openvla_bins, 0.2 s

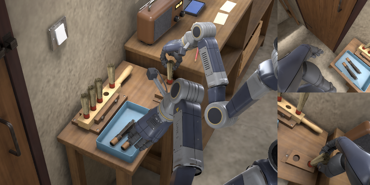R 128 -106 1724, 0 71 71, -83 -39 39, 19, tips 16 30 123, 24 65 125, 6 63 124, -10 40 63, -21 39 57. L 23 97 1287, -1 16 99, 76 -64 11, 96, tips 15 12 123, 21 -106 124, 4 -106 125, -13 -107 122, -28 -104 102. Camera 1264, 0 -71 -71

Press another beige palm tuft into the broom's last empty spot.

128 127 127 128 128 128 10 128 130 128 127 125 127 128 125 127 128 128 126 128 129 127 128 128 128 128 128 128 255 128 128 128 128 128 128 128 128 128 128 128 128 128 128 128
